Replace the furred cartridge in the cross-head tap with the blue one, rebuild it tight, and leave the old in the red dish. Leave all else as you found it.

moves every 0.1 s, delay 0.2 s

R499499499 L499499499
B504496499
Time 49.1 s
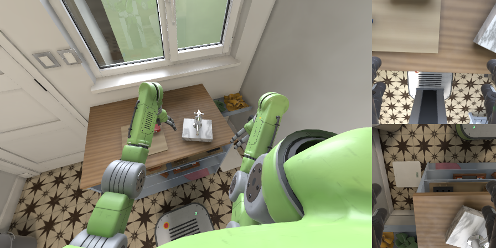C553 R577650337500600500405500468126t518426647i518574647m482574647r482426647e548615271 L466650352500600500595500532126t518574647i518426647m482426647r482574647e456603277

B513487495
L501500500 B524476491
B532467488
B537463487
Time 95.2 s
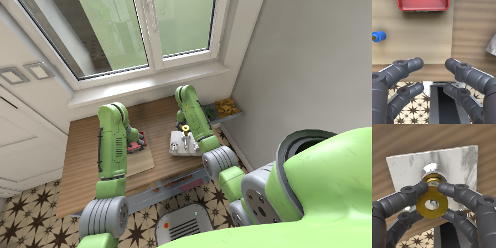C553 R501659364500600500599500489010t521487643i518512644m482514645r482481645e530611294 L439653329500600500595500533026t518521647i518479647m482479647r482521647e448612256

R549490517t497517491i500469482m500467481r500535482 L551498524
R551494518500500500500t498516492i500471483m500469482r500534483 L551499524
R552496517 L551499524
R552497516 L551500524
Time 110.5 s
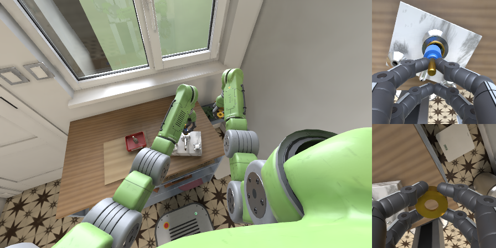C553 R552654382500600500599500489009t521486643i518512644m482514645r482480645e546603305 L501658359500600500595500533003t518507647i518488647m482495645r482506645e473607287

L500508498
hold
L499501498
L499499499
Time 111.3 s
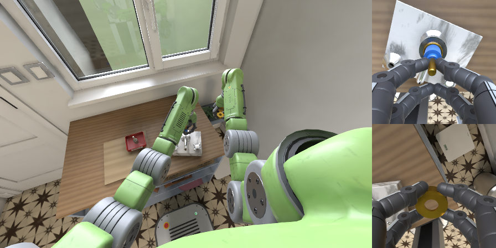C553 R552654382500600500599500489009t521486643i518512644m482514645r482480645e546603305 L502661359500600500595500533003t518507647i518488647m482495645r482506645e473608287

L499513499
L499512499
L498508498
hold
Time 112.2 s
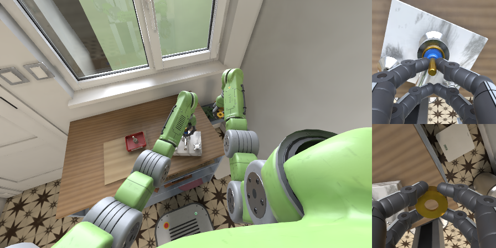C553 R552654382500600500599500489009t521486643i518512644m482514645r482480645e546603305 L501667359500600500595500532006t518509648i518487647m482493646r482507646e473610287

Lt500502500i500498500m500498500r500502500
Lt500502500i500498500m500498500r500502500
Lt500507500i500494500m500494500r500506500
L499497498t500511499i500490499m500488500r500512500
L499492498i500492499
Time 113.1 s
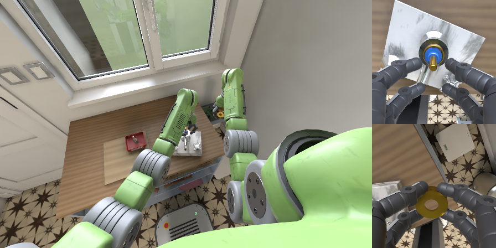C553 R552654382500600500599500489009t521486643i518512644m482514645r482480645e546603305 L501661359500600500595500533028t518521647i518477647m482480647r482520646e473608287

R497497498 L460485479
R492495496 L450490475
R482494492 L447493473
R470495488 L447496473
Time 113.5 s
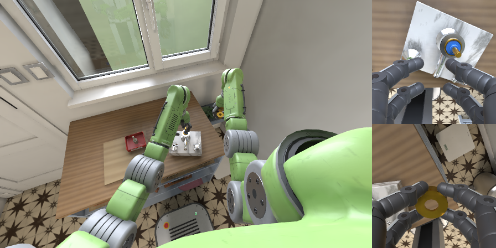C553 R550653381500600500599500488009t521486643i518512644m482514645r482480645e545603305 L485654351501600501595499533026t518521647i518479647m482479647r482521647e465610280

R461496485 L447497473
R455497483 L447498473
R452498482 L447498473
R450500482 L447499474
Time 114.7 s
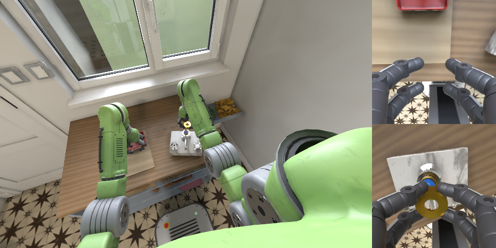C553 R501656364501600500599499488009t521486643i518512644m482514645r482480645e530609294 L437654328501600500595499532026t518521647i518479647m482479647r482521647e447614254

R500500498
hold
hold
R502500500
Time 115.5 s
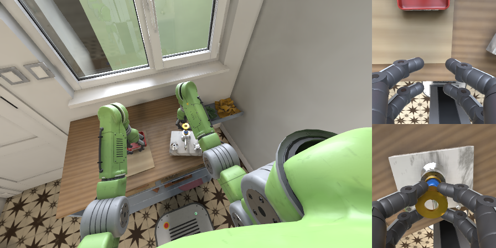C553 R501660364500600500599500488009t521486643i518512644m482514645r482480645e530611294 L437654328500600500595500532026t518521647i518479647m482479647r482521647e446614254

R500522499
R500517499t497518490i500469481m500467480r500536480
R500512498t497522488i500465477m500463476r500541476
R501508498t497517492i500471483m500469482r500534482
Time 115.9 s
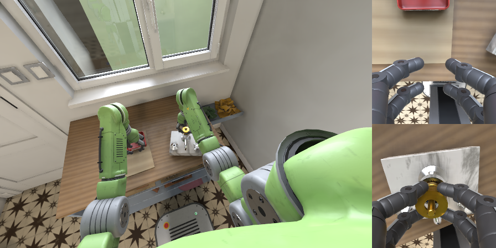C553 R501669364500600500599500488009t521486643i518512644m482514645r482480645e530615293 L437654327500600500595500533026t518521647i518479647m482479647r482521647e446614254

R501506499
R500503499
R500501499t497518490i500469481m500467480r500536480
Rt497522488i500465477m500463476r500540477
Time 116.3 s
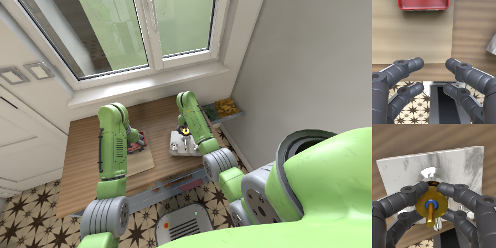C553 R501671364500600500599500488010t521486644i518512644m482514645r482480645e530617293 L437654328500600500595500533026t518521647i518479647m482479647r482521647e446614254

Rt497525485i500461472m500459471r500544472
R500501499500504500500t497526484i500460470m500457469r500546470
R500501499500522500500
R500501499500543500500i500460471
R500500499500554499500
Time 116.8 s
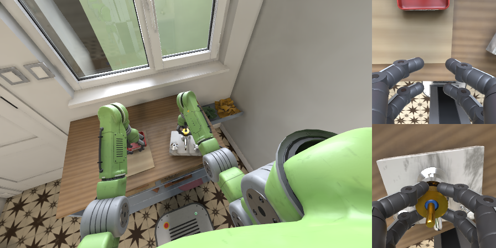C553 R501671364499600500597501477008t521487643i518512644m482514645r482481645e530617293 L437654328500600500595500533026t518521647i518479647m482479647r482521647e446614254

R500500500500557499500
R499500500501557499500
R500500500501557500500
R500500501500556500500
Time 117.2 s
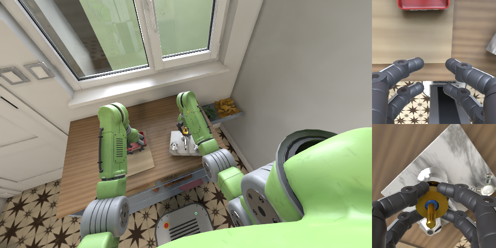C553 R501671364499600500560500420008t521487643i518512644m482514645r482481645e530621293 L437654328500600500595500533026t518521647i518479647m482479647r482521647e446614255

R500500501500557500500
R500499501500557499500
R501499502500557499500
R501499502500557500500
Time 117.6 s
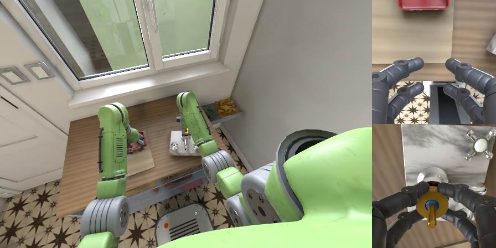C553 R500671364499600500484500401008t521487643i518512644m482514645r482481645e529624294 L437654328500600500595500533026t518521647i518479647m482479647r482521647e446614255

R501499502500556500500
R502499502500556499500
R502499501500557499500
R502499501500557500500
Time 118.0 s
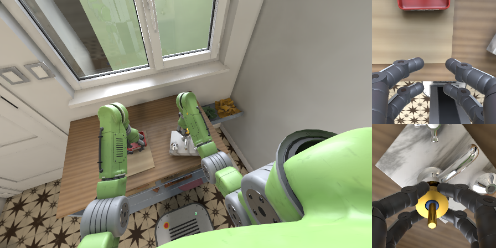C553 R500671364499600500418499443008t521487643i518512644m482514645r482481645e529627294 L437654328500600500595500533026t518521647i518479647m482479647r482521647e447614255

R503498501500557500500
R503498500499557500500
R503498500499557500500
R503498499500557500500
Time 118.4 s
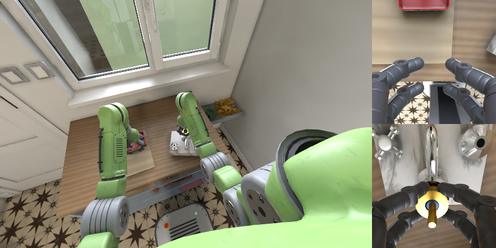C553 R500671364500600500405500530008t521487643i518512644m482514645r482481645e529630295 L437654327500600500595500533026t518521647i518479647m482479647r482521647e447614254

R503498499500557500500
R502498498500557501500 L501499498
R502498498500557501500
R502498497500557501500
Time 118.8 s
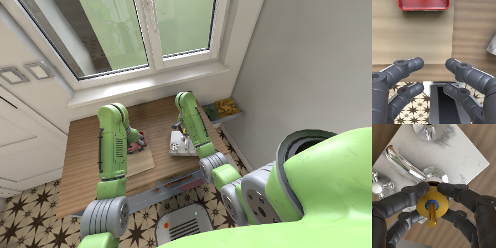C553 R500671364500600500447500585008t521487643i518512644m482514645r482481645e529633295 L437654327500600500595500533026t518521647i518479647m482479647r482521647e447614253

R501497497499553500500t498525485i500460471m500458470r500544471
R501497497499534500500t498517491i500470481m500467480r500535481
R501497496500514501500t498502499i500492496m500490495r500514495
Rt498490503i500510502m500508501r500497501
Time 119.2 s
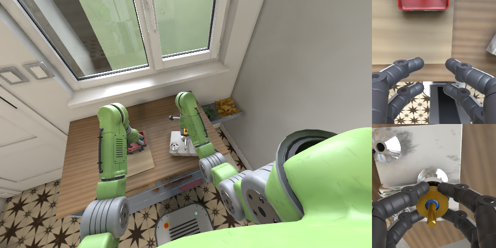C553 R500671364501600500520500598008t521488643i518512644m482514645r482481645e528634296 L437654327500600500595500533026t518521647i518479647m482479647r482521647e447614253

R500497497t497487504i500512503m500510502r500494502
Rt498487504i500512502m500510502r500493502
Ri500509501m500508501r500493501
Rt500499500i500503500m500502500r500498500
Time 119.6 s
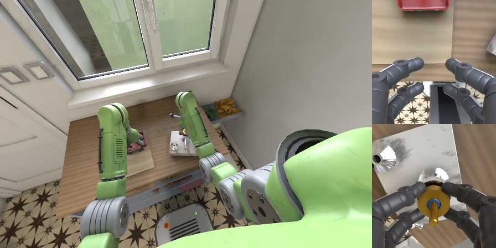C553 R500671364500600500525500597032t519476647i518523647m482524647r482477647e528634296 L437654327500600500595500532026t518521647i518479647m482479647r482521647e446614254

Ri500499500m500499500
Rt500502499r500502500
R501499500m500498500
Rt500501500r500501500
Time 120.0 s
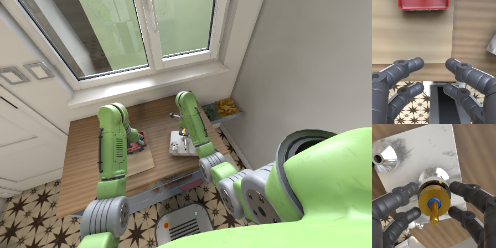C553 R500671364500600500525500597036t519474647i518526647m482526647r482474647e528634296 L437654327500600500595500533026t518521647i518479647m482479647r482521647e446614254

hold
hold
hold
R500500499500478500500
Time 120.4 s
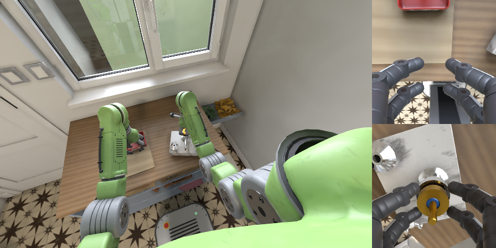C553 R500671364500600500525500597034t519475647i518525647m482525647r482476647e528634297 L437654327500600500595500533026t518521647i518479647m482479647r482521647e446614254

R500500499500455500500
R500499499500445500500
R500499499500444500500
R500499499501444500500
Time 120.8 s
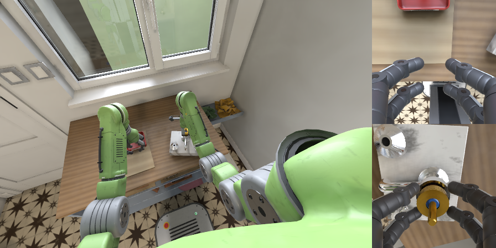C553 R500671364500600500475500597034t519475647i518525647m482525647r482476647e528633296 L437654327500600500595500533026t518521647i518479647m482479647r482521647e446614254

R500499499501444500500
R500499499500444500500
R500499499500444500500
R501500499500444500500
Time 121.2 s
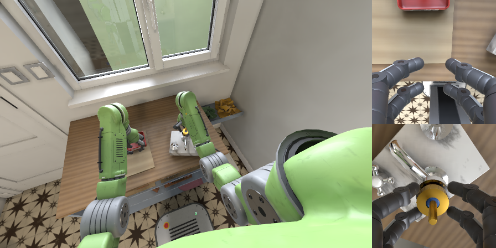C553 R500671364500600500413500549034t519475647i518525647m482525647r482476647e528631296 L437654327500600500595500533026t518521647i518479647m482479647r482521647e446614254

R501500499500444500500
R500499499500444500500
R500499499501444500500
R500499499501444500500
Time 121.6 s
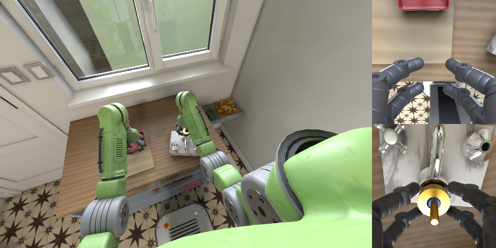C553 R500671364500600500404500471034t519475647i518525647m482525647r482476647e529628295 L437654327500600500595500533026t518521647i518479647m482479647r482521647e446614254

R500499499500444500500
R500499499500444500500
R501500499500444500500
R501499499501444500500
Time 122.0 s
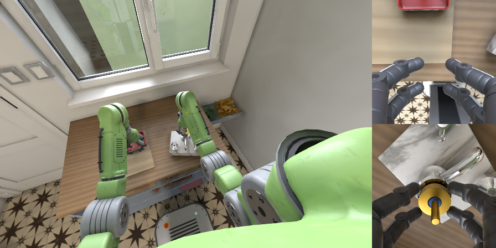C553 R500671364500600500465500406034t519475647i518525647m482525647r482476647e529626295 L437654327500600500595500533026t518521647i518479647m482479647r482521647e446614254

R500499499501444500500
R500499499500445500500
R500500499500445500500
R500499499500444500500
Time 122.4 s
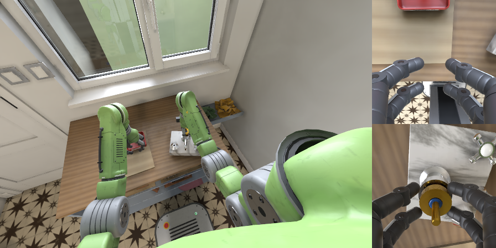C553 R500671364500600500534500406034t519475647i518525647m482525647r482476647e529623294 L437654327500600500595500533026t518521647i518479647m482479647r482521647e446614254

R500499499501444500500
R501499498501444500500
R500499498500444500500
R500499499500444500500
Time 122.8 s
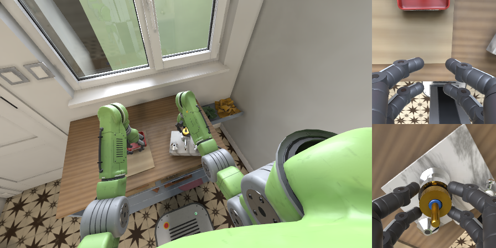C553 R500671364500600500591500460034t519475647i518525647m482525647r482476647e529620293 L437654327500600500595500533026t518521647i518479647m482479647r482521647e446614254

R500500499500444500500t500503500i500497500m500497500r500503500
R501500500500444500500t500505500i500494500m500494500r500505500
R501499499500448500500t500505500r500505500
R500499499500467501500t500505500i500494500m500494500r500505500
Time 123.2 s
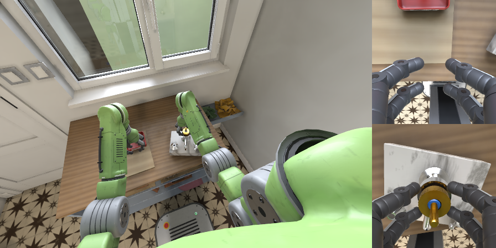C553 R500671364500600500592500538029t519478647i518523647m482522647r482477647e529617293 L437654327500600500595500533026t518521647i518479647m482479647r482521647e446614254

R500499499t500505500i500494500m500499500r500500499
R500499500500498500500t500505500i500494500r500499500
Rt500506498i500490497m500489497r500510497
Rt500518492i500475488m500472488r500528489
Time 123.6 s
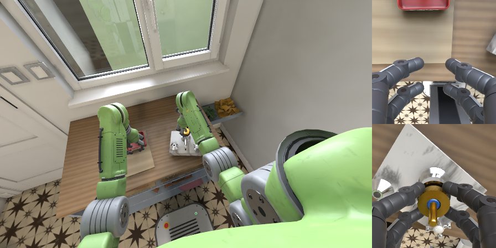C553 R500671364500600500577500564020t519482647i518518647m482520647r482479647e529615293 L437654328500600500595500533026t518521647i518479647m482479647r482521647e446614254

Rt500526486i500464479m500461478r500539479
Rt499529483i500461474m500458473r500542474
R500498499501512500500i500461474m500458472r500543473
R500498499501534500500t498522488i500467480m500463478r500538479
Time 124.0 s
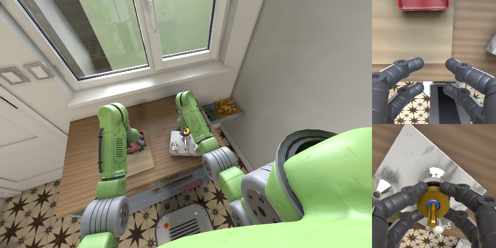C553 R500671364500600500577500564011t520486645i518514646m482517646r482482646e529615293 L437654327500600500595500533026t518521647i518479647m482479647r482521647e446614254

R500498498500550500500t498520489i500466479m500462477r500539478
R500498498500555501500
R499498498501556501500t498523486i500462474m500458472r500543473
R499498498501556500500t497525484i500459470m500454468r500547469
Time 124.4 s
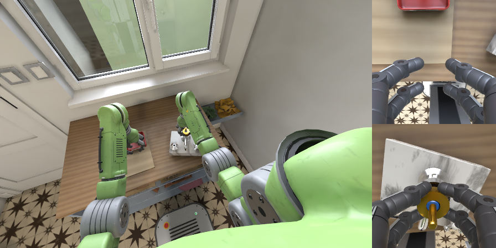C553 R500672364500600499600500498006t521490644i518512645m482517646r482481646e529618293 L437654327500600500595500533026t518521647i518479647m482479647r482521647e446614254

R499498499501556500500t497527483i500457468m500453466r500548467
R498498499501557500500
R498497499501557500500
R498498499501556500500
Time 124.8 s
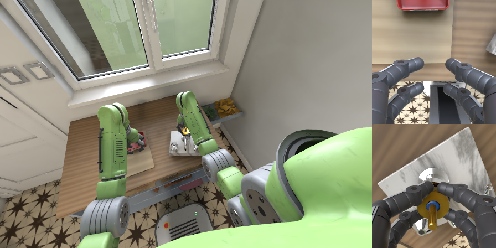C553 R500672364500600500575500434001t521494642i518511645m482517646r482481646e529622294 L437654327500600500595500533026t518521647i518479647m482479647r482521647e446614254

R498498500501556499500
R498498500500556499500
R497497501501556499500t497514489
R498497502501556499500
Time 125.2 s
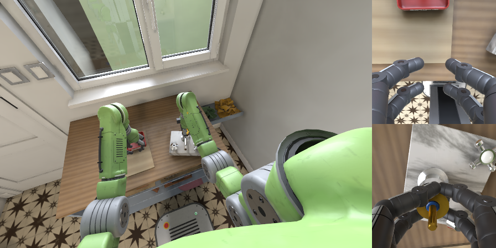C553 R500672364499600499504499400000t522504637i518511644m482515646r482480646e529625294 L436654328500600500595500533026t518521647i518479647m482479647r482521647e446614255

R498498503500556499500
R499498503500556500500
R499497503500556499500
R500498504500557499500
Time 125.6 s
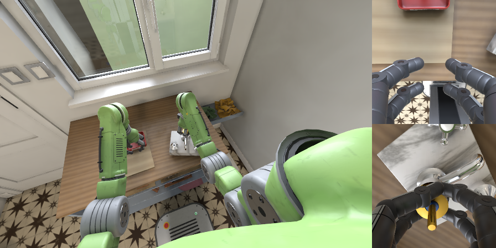C553 R500672364499600500431500428000t522505637i518511645m482515645r482480646e529628295 L437654328500600500595500533026t518521647i518479647m482479647r482521647e446614255

R501498503500557500500t496510492r500550466
R502497503500556500500
R502498503499556500500
R502498502499556500500
